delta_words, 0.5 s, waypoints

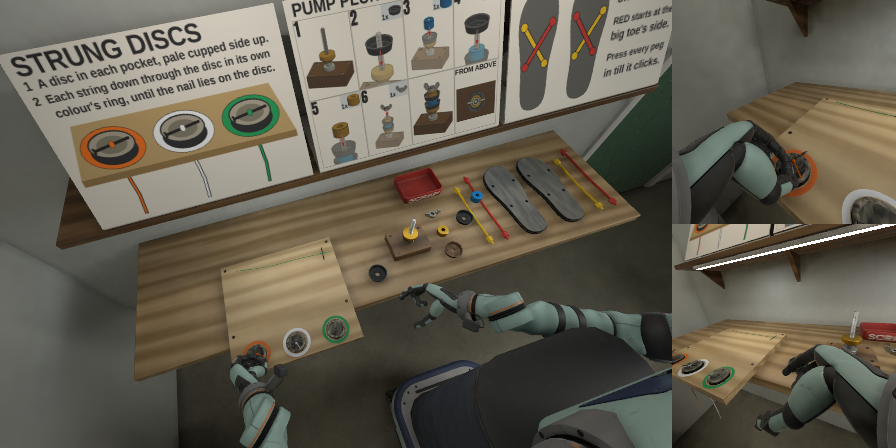R 141 739 230, -71 65 -27, -36 0 93, 39, tips 13 4 105, 12 75 105, 5 37 62. L -220 781 137, 14 79 60, 98 0 -22, 0, tips 15 -33 90, 16 -43 92, 6 -37 54. Base. Camera 802, -4 84 54, 100 4 0

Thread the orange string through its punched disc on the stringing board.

R right 0 open 1t500500500i501500500m500499500 L left 6 down 13 tipnear 17 tipleft 4t500497499i501504498m500500500 B500500500
